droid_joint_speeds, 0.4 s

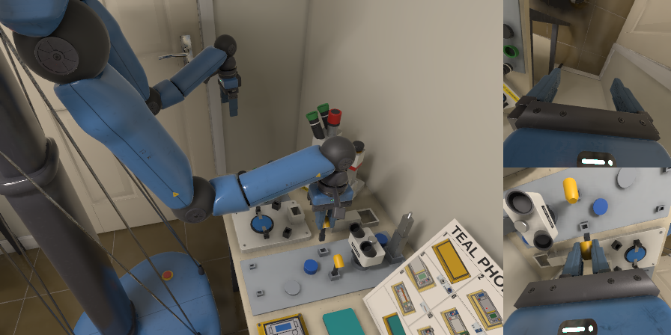R joints 6 15 92 0 -106 -86, 525 -262 132, 1 0 -100, -98 18 -1, 20. L joints 18 9 106 0 -115 -18, 457 335 162, 0 0 -100, 0 100 0, 94. Torso joints 726. Base. Camera 160 -731 801, 26 72 -65, 94 -35 -1

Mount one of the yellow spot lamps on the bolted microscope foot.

[-0.44, -0.13, 0.33, 0.00, -0.20, 1.32, 1.00, 0.00, 0.00, 0.00, 0.00, 0.00, 0.00, 0.00, 0.000, 0.000, 0.000, 0.000]
